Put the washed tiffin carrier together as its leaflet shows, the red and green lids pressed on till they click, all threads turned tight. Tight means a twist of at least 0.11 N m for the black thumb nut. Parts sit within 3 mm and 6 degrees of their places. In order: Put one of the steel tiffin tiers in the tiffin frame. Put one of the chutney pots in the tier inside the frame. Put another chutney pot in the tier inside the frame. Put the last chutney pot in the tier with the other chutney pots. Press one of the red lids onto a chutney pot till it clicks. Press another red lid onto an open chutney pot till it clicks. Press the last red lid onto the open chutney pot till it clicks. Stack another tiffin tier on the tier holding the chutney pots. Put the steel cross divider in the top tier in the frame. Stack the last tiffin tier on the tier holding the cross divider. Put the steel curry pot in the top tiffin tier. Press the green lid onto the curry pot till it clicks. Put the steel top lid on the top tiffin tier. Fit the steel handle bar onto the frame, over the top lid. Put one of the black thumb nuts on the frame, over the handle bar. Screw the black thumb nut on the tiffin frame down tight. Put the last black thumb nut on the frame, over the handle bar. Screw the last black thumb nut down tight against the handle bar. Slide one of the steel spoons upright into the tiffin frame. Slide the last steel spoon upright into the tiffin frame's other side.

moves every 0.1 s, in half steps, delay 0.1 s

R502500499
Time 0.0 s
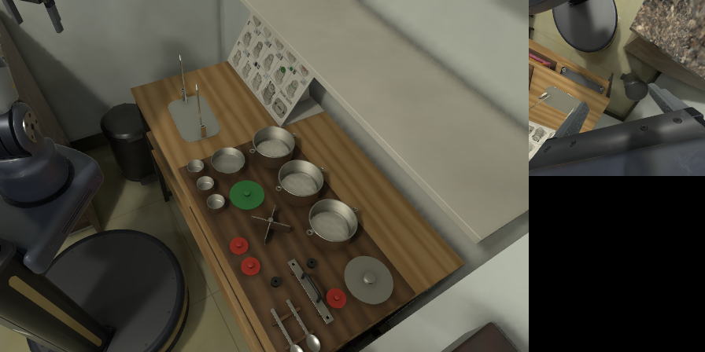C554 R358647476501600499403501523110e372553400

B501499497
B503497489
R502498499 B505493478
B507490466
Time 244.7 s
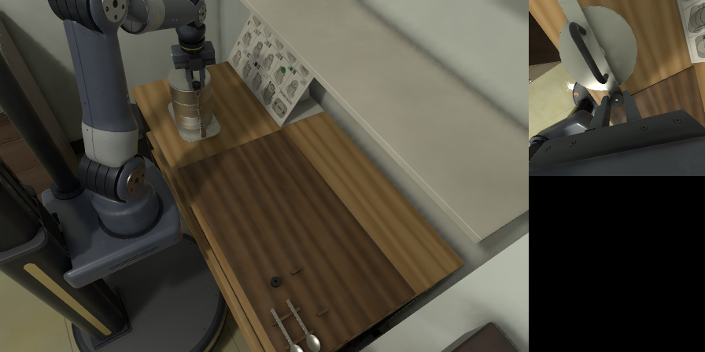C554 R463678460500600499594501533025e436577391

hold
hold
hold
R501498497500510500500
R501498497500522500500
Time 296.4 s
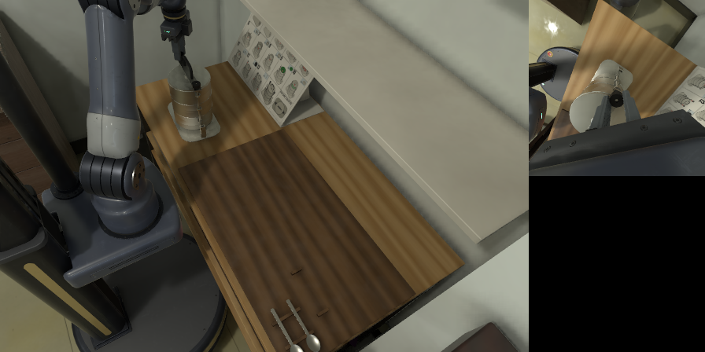C554 R446678495500600499529501596024e435587417

R499498498501606502500
R499498498501600502500
R499498498500474500500
R501498497
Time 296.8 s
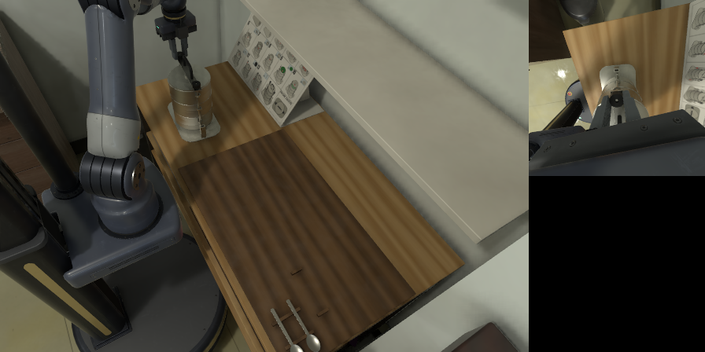C554 R446678495499600499585501552024e435587417

hold
hold
hold
R501498497500510500500
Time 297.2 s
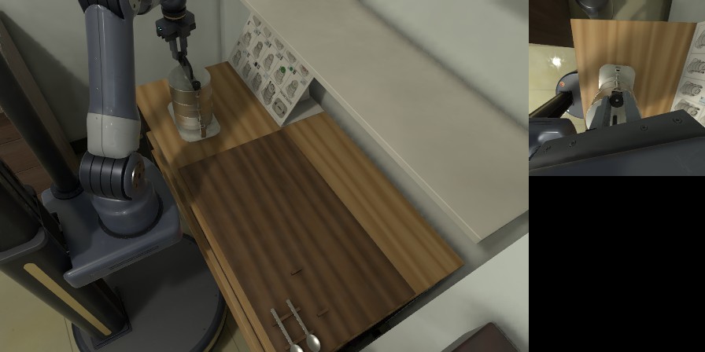C554 R446678495499600499567501575024e435587417

R501498497500520500500
R501498497500526500500
R501498497500526500500
R501498497500516500500
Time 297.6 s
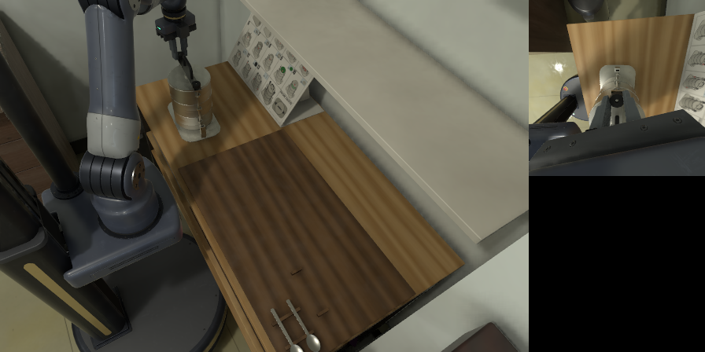C554 R446678495499600499577501564024e435587417

hold
R501498497500502500500
hold
R501498497500502500514
hold
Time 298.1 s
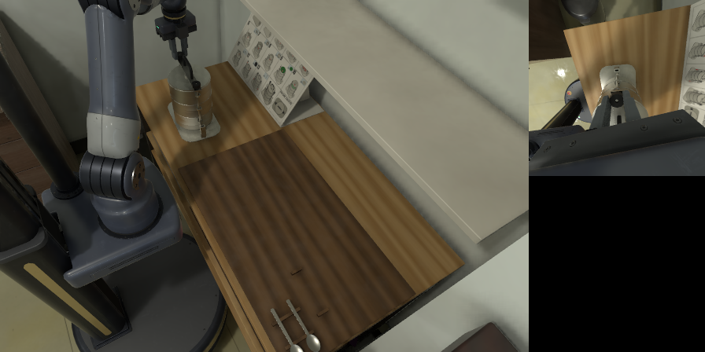C554 R446678495499600499579501561024e435587417

hold
hold
R499496498
R499480498
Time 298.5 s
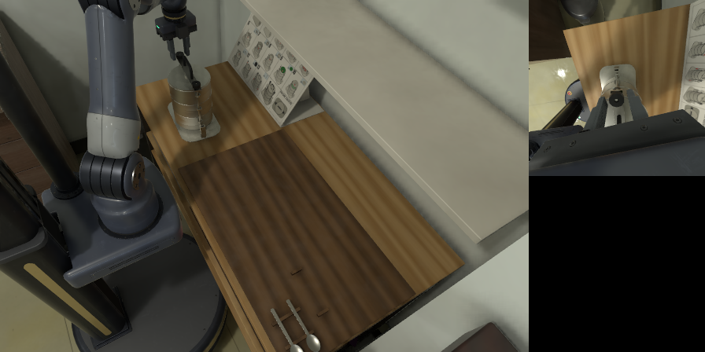C554 R446678495499600499580501560038e435587417

R500460496
R504442489503500501500
R509438478504500503500
R524464447506502504500
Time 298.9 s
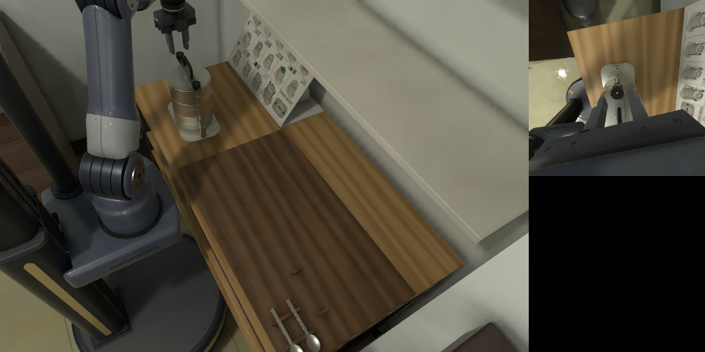C554 R446670494499600500580501560038e435585413

R539496418507502506500
R544516406507502506500
R548522405507502506500
R546524405507500506500
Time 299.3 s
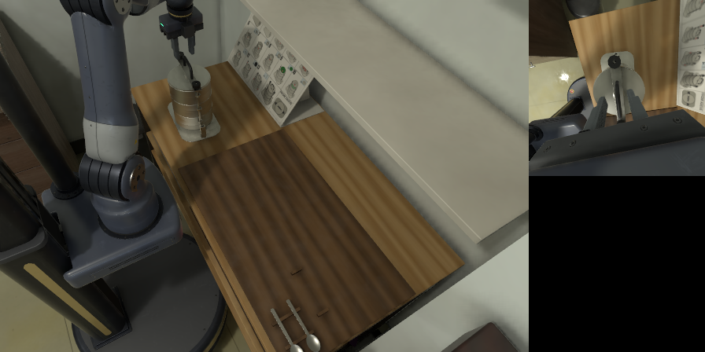C554 R454667479495600505581501559038e436579399

R546526405506500504500
R545526404506502504500
R544524406506502504500
R546524405506502504500
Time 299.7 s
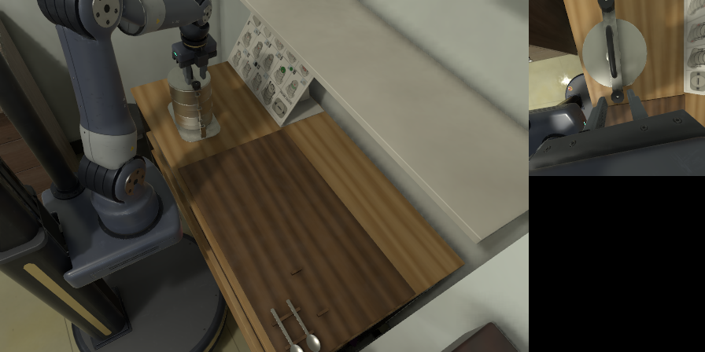C554 R464673458491599511581501559038e435575384

R545526408506502504500
R548526405506502504500
R547524407504500503500
R546526405504500503500
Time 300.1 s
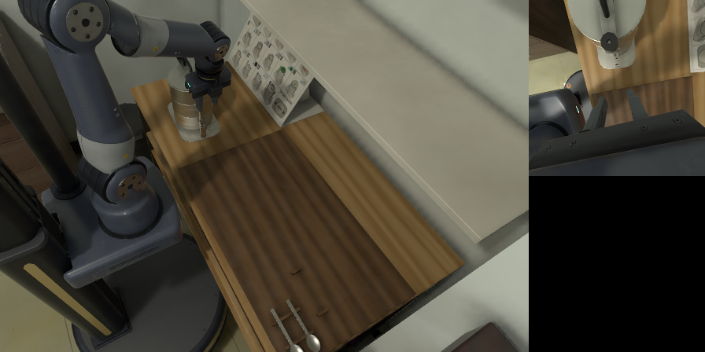C554 R473679438488598516582500558038e433574375

R546526405506502504500
R546524405506502504500
R547526407504502503500
R547526407504502503500
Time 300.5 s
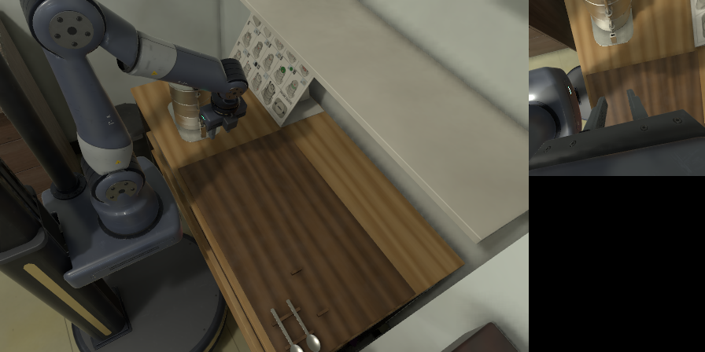C554 R483684417485596522582500557038e434574373

R547526407504500505500
R547524407504500505500
R548526405504502505500
R547526407504502505500
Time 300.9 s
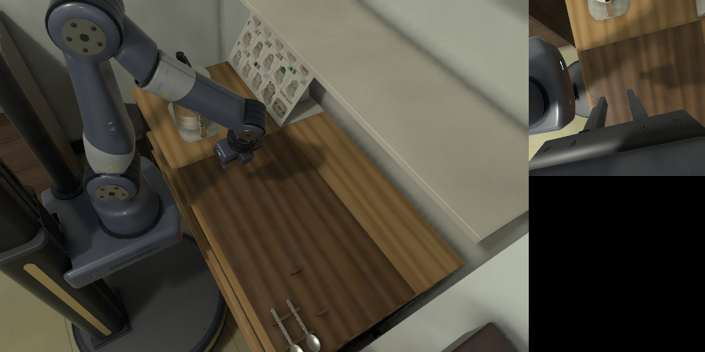C554 R493690396482595526583500556038e443575372

R549526406506500504500
R549524406505500502500
R550526404504500505500
R547526407504500505500
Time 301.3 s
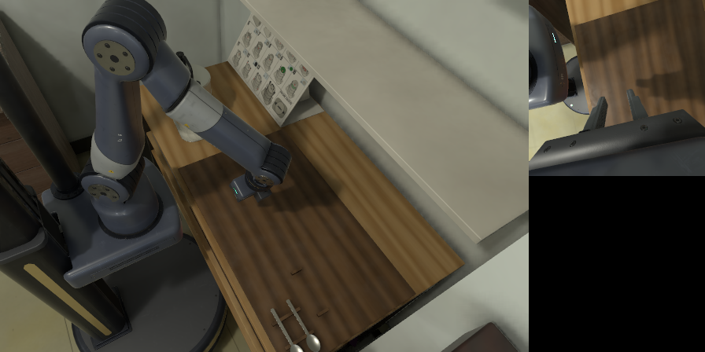C554 R505696373479592533584499555038e461581363

R548526405504502505500
R546524405504502505500
R548526405504500505500
R547524407506500504500
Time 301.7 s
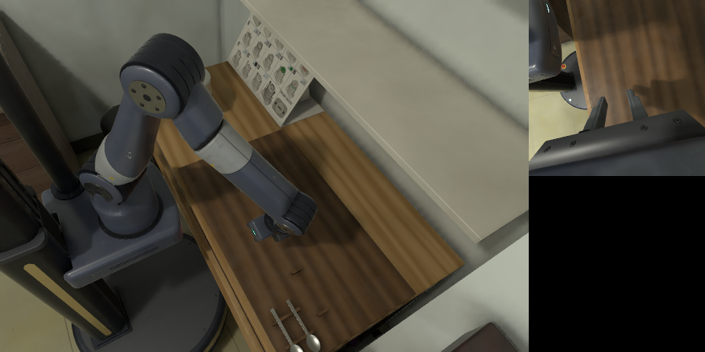C554 R513701355476590537584500554038e472587353

R547524407506502504500
R546524405506502504500
R545524408506502504500
R547522407506500504500
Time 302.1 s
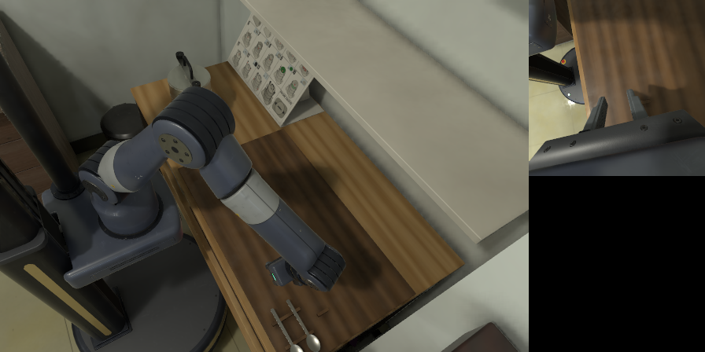C554 R524707334474587542585500553038e483599340

R544520411504500505500
R541518414504502503500
R538516425505502502500
R528512443
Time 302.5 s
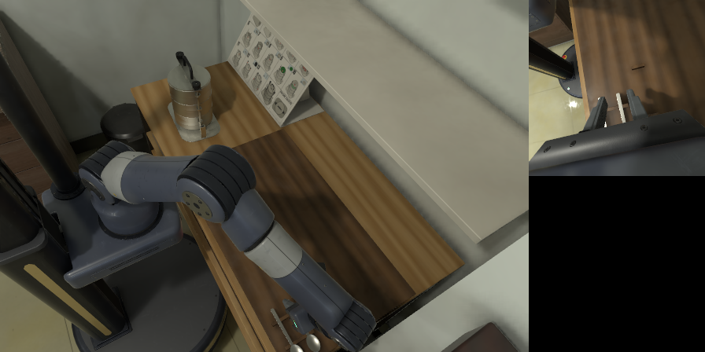C554 R533711314472584546585500552038e491615327

R519508465501500502500
R508502483
R500500496500500500500
hold
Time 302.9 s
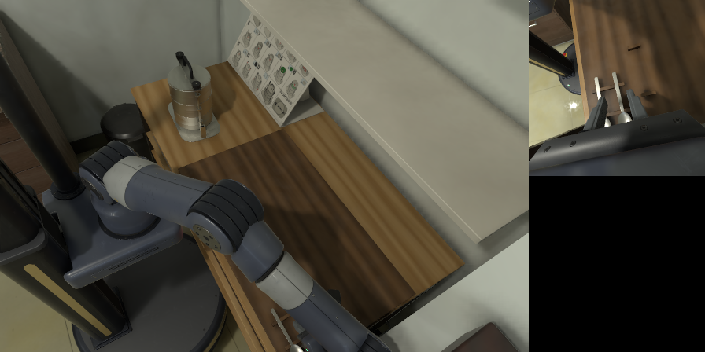C554 R538714305470583548585500552038e494626321

hold
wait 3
R500498504
hold
hold
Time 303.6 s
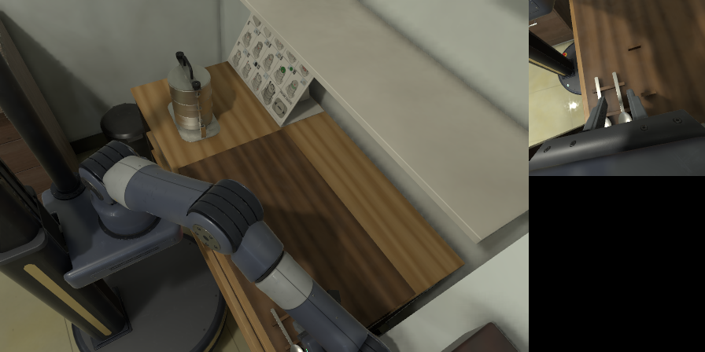C554 R538713305471583548585500552038e494625321

hold
R498512501500502500484
R497524504
R497532504500504500500
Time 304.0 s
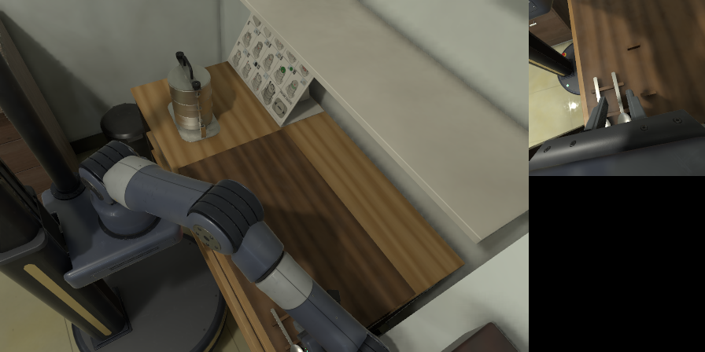C554 R538715305471583548586500551031e494626321

R499532503
R498528501
R498524501
R498520501
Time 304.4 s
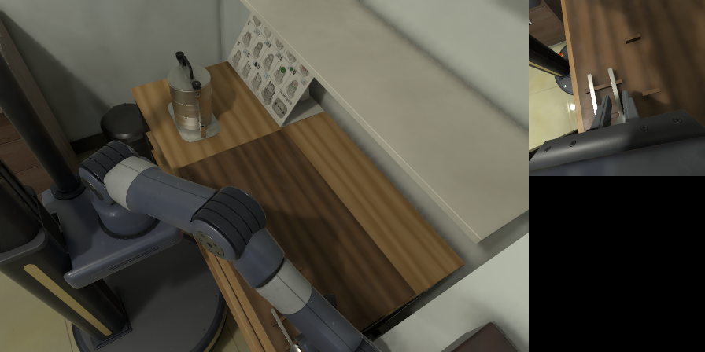C554 R538722305472583549586500550022e495629320

R500518500
hold
R499502503
hold
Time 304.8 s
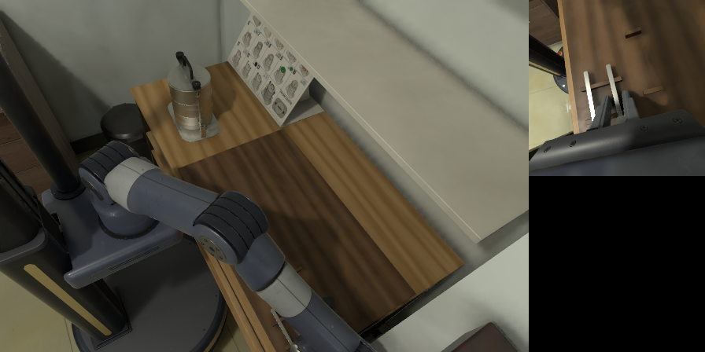C554 R538725305472583549586500550022e496631319

hold
R498498501500502500478
hold
hold
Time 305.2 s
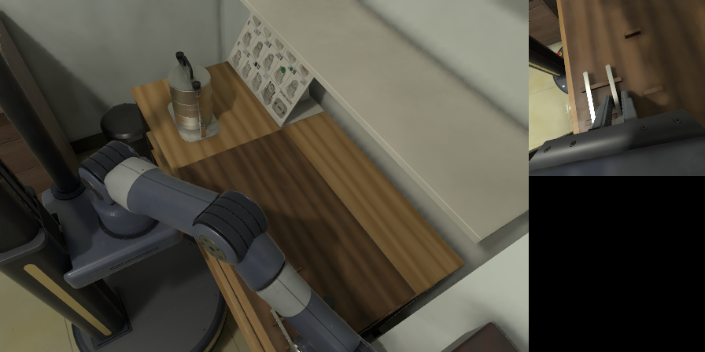C554 R538725305472583549587500549010e496631319

hold
hold
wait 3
R496482502499498498500
R496464506499496498500
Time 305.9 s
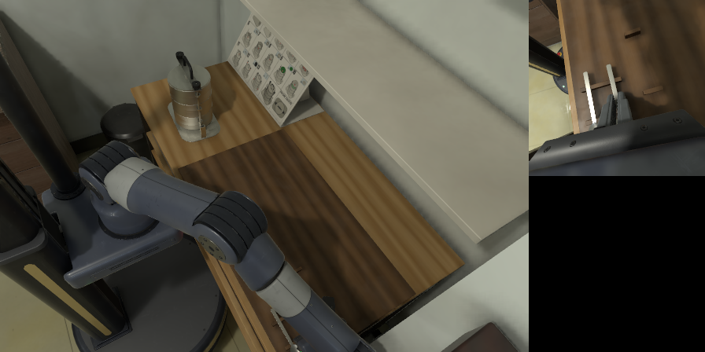C554 R538724305472583549587500550007e495630320

R492456515495488498500
R483458526491480495500
R479458534489474492500
R477460540487468491500
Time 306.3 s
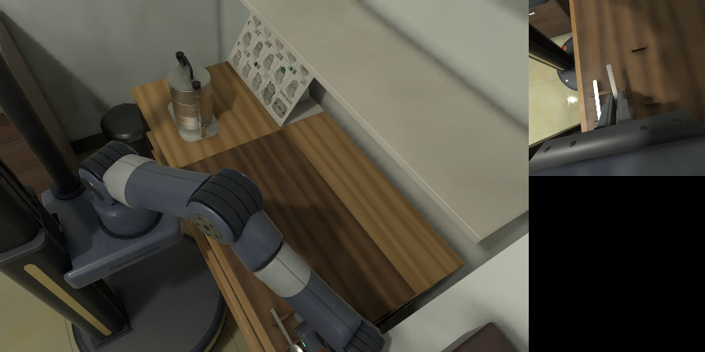C554 R536716309470586542581500559007e494622324

R474464543486466489500
R474468543488466488500
R475470545490466487500
R474474548490468487500
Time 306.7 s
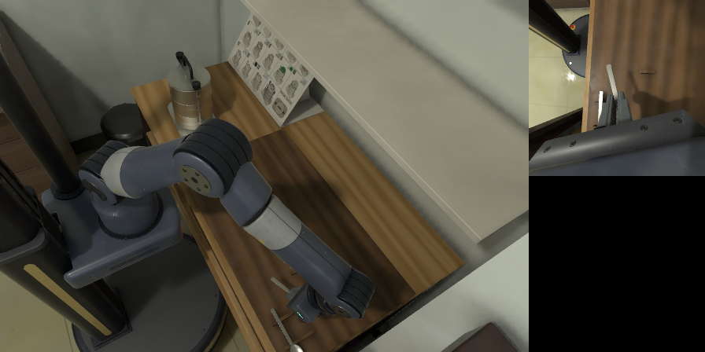C554 R530709318469592525563500578007e488607335

R475478549491468486500
R475482549491466486500
R475484549492466484500
R474486552494468483500
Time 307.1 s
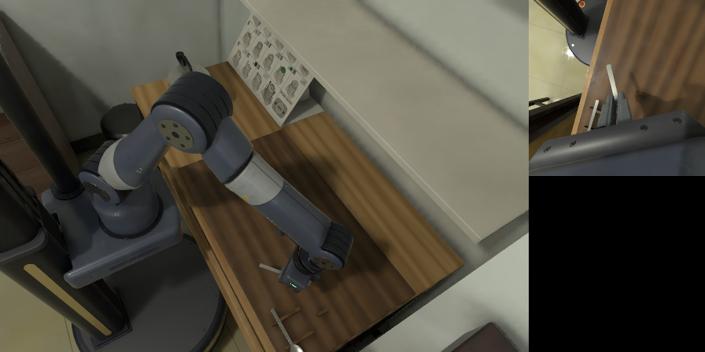C554 R525704329475596511541500591007e481595346

R475488554495468485500
R474490557495466485500
R475492554497466484500
R475490556499468483500
